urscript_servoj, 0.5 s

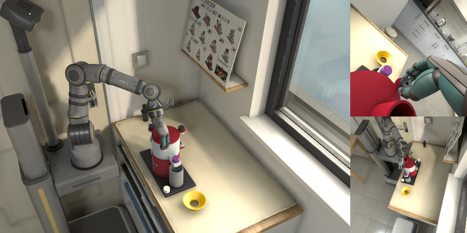R joints 107 -20 67 110 -15 59 67, 339 -250 236, 0 1 -100, -14 -99 -1, 19, tips 12 24 104, 19 54 105, 3 55 105. Torso joints 495. Base. Camera -64 -1180 1177, 34 70 -62, 90 -44 0
servoj([1.8596, -0.3455, 1.1773, 1.9285, -0.2665, 1.0331, 1.1621])
rq_move(196)
set_thumb([0.012, 0.024, 0.104])
set_index([0.019, 0.054, 0.105])
set_middle([0.003, 0.055, 0.105])
set_torso([0.495])
set_base([0.000, 0.000, 0.0000])

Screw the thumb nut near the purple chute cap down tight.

servoj([2.6721, -0.6346, 1.7636, 1.4963, -0.0158, 1.6320, 1.7366])
rq_move(242)
set_thumb([0.014, 0.037, 0.100])
set_index([0.017, 0.046, 0.102])
set_middle([0.003, 0.051, 0.104])
